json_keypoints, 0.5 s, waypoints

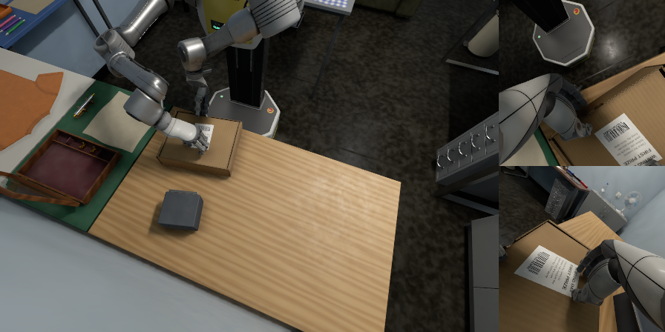R 657 75 83, 0 7 -100, -11 99 7, 36, tips 14 25 134, 25 77 135, 6 77 135, -11 77 131. L 506 20 66, 76 11 -64, 64 9 76, 36, tips 14 -24 134, 25 -77 135, 6 -77 135, -11 -77 131. Base. Camera 996 400 812, -40 -13 -90, -34 94 1
{"right": {"points": [657.2, 67.1, 202.8, 659.7, 47.7, 81.2, 653.8, 102.8, 84.9], "thumb": [14.3, 24.9, 134.5], "index": [24.8, 76.6, 135.3], "middle": [6.4, 76.8, 135.1], "ring": [-11.4, 77.0, 131.0]}, "left": {"points": [414.7, 6.7, 143.1, 523.4, 22.8, 87.3, 487.6, 17.5, 44.3], "thumb": [14.2, -24.3, 134.0], "index": [24.8, -76.6, 135.5], "middle": [6.4, -76.7, 135.1], "ring": [-11.4, -77.5, 131.4]}, "base": [0.0, 0.0, 0.000]}

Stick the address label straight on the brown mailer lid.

{"right": {"points": [657.5, 66.9, 201.4, 660.1, 46.3, 79.7, 653.9, 104.3, 83.8], "thumb": [14.3, 21.8, 134.5], "index": [24.8, 76.7, 135.8], "middle": [6.3, 77.0, 135.0], "ring": [-11.4, 77.3, 131.1]}, "left": {"points": [426.4, 12.2, 147.9, 532.5, 28.1, 85.3, 487.5, 21.3, 40.2], "thumb": [13.4, -19.8, 134.0], "index": [24.8, -81.6, 135.5], "middle": [6.4, -81.6, 135.1], "ring": [-11.4, -81.5, 131.5]}, "base": [0.1, 0.2, 0.000]}
